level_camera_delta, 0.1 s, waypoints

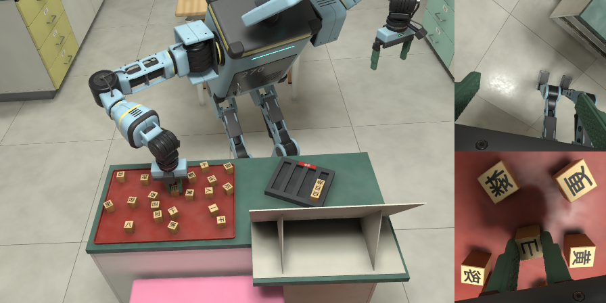R -257 1021 858, -1 100 1, 100 1 3, 25. L 481 774 1161, 0 100 0, -92 0 -40, 110. Base. Camera 1056, -6 71 71, 100 8 0

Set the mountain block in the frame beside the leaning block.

R500494500500500499475 B500500500
